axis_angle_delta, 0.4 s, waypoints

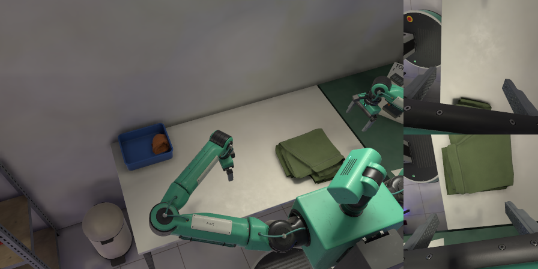R 481 -381 313, -1 21 -98, 100 6 0, 110. L 458 287 293, 0 -13 -99, 100 0 0, 110. Base. Camera -292 649 1650, 56 -19 -80, -33 -94 -1

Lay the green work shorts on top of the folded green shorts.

done
